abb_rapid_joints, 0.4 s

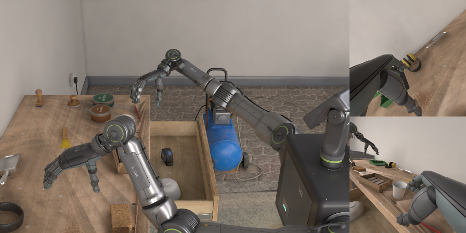R joints 41 78 38 -60 95 136, 588 -720 983, 13 56 -82, 86 34 37, 84, tips 17 5 148, 25 106 149, 5 107 149, -15 107 145, -33 109 129. L joints 82 -5 72 -5 -105 18, 802 -41 1054, 17 4 -99, -98 10 -16, 114, tips 18 13 147, 25 -124 148, 5 -124 149, -15 -125 145, -33 -123 122. Torso joints 534. Camera 568 1076 1895, -5 -88 -48, -100 4 2
T_ROB_R: MoveAbsJ [40.5,77.8,37.6,-60.3,95.1,135.9], vmax, fine, tool0;
T_ROB_R: g_MoveTo 84.0;
T_ROB_R: Set_thumb [17.5,4.9,148.2];
T_ROB_R: Set_index [25.3,106.4,149.5];
T_ROB_R: Set_middle [4.8,107.0,149.3];
T_ROB_R: Set_ring [-14.8,107.5,144.7];
T_ROB_R: Set_little [-32.9,108.8,128.9];
T_ROB_L: MoveAbsJ [81.9,-5.0,72.0,-5.3,-104.6,17.6], vmax, fine, tool0;
T_ROB_L: g_MoveTo 114.2;
T_ROB_L: Set_thumb [17.9,12.6,147.0];
T_ROB_L: Set_index [25.1,-124.1,148.4];
T_ROB_L: Set_middle [4.8,-124.5,149.1];
T_ROB_L: Set_ring [-14.9,-125.3,144.6];
T_ROB_L: Set_little [-33.4,-123.0,122.4];
Set_torso [534.3];

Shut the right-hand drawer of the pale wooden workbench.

T_ROB_R: MoveAbsJ [20.8,83.8,32.6,-35.5,98.8,115.5], vmax, fine, tool0;
T_ROB_R: Set_thumb [17.7,4.3,148.2];
T_ROB_R: Set_index [25.2,106.5,149.5];
T_ROB_R: Set_middle [4.8,107.2,149.3];
T_ROB_R: Set_ring [-14.8,107.6,144.7];
T_ROB_R: Set_little [-32.9,108.9,128.8];
T_ROB_L: MoveAbsJ [81.9,-5.0,71.9,-5.3,-104.6,17.6], vmax, fine, tool0;
